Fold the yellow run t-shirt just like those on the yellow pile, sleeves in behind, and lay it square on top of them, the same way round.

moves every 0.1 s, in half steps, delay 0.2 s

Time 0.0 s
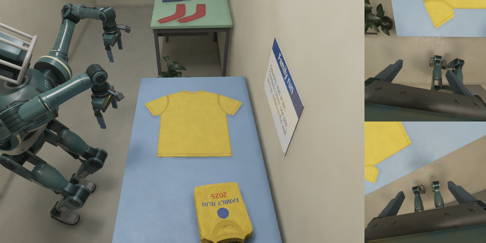C546 R419710458500600500476500403110e357668418 L409709572500600500477500403110e350671614

hold
B503501502
B512502506
B525504511
B537506517
B548509523
B556510527
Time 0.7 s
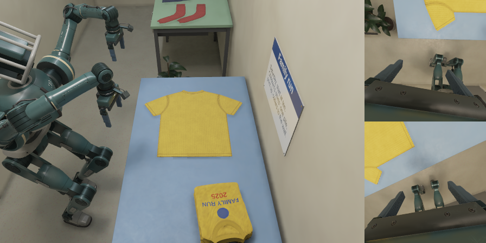C546 R429710461501600500479500402110e368668419 L416709574500600500480500402110e355671615

B562512529
B565512531
B566513531
B564512531
B560511528
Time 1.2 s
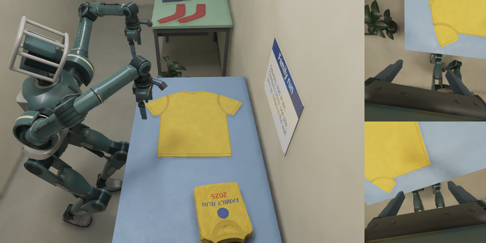C546 R466710473500600500490500401110e409668425 L440709584500600500491500400110e376671619

B553509525
B544508521
B533506516
B521504510
B508502505
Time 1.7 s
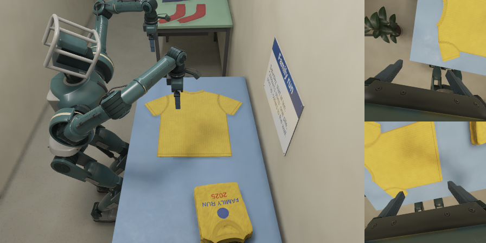C546 R494711486500600500498500400110e442668433 L459709595500600500499500400110e392671624

hold
hold
hold
hold
hold
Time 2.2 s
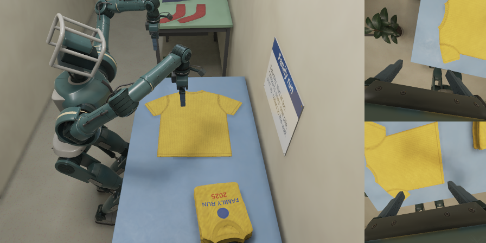C546 R496710488500600500499500400110e444668434 L460709596500600500500500400110e393671624

hold
R504504484500502500500
R508508467500504498500
R512512453500506498500
R513512448501508496500
R517514440501510496500
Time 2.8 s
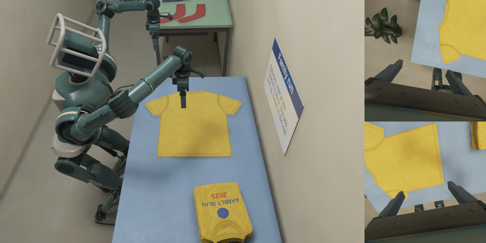C546 R497711483501600500497501400110e444669430 L460709596500600500500500400110e393671624

R519514433501510496500
R519518424501510496500e487508453
R520518421501512496500
R521518417501512496500
R524520415501512496500
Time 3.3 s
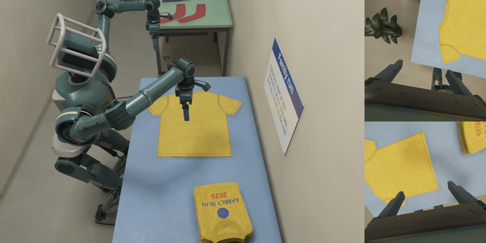C546 R502716466505600501488502401110e441672418 L460709596500600500500500400110e393671624

R525522411499512496500
R523522409500512494500e482514458
R523520409501514494500
R525520409501514494500
R525520411499512496500
